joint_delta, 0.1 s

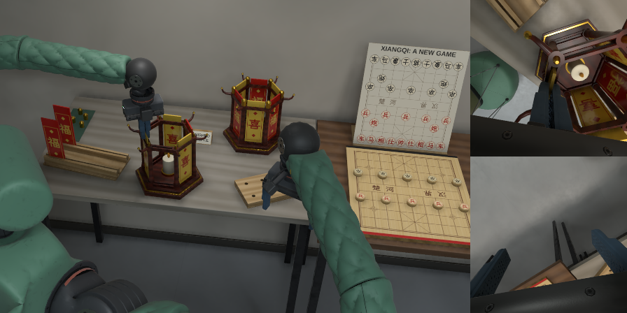R joints 150 79 -121 127 -65 106 -131, 498 -434 300, 0 0 -100, 0 100 0, 110. L joints 114 43 -101 115 108 -87 -57, 666 121 196, 0 0 -100, 79 -61 0, 3. Torso joints 462. Base. Camera -432 -790 1256, 68 37 -63, 51 -86 4

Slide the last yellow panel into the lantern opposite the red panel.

L500500500500500499500519
